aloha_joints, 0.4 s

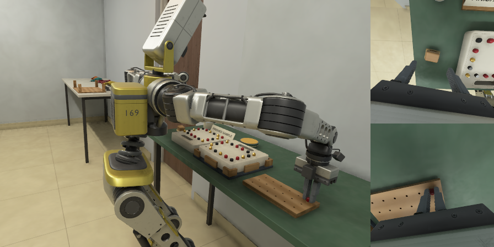R joints 104 67 -121 94 -85 72 -166, 438 -392 21, -1 0 -100, 19 -98 0, 12. L joints 78 99 -75 119 93 -92 21, 303 436 109, 0 0 -100, 0 -100 0, 76. Torso joints 351. Base. Camera -187 -879 429, 35 90 -27, 93 -35 5
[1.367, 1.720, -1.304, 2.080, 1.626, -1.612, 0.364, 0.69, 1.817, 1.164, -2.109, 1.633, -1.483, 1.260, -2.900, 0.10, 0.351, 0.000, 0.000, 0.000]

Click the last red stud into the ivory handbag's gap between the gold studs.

[1.367, 1.721, -1.304, 2.080, 1.626, -1.611, 0.363, 0.69, 1.864, 1.180, -2.083, 1.648, -1.471, 1.328, -2.901, 0.00, 0.351, 0.000, 0.000, 0.000]
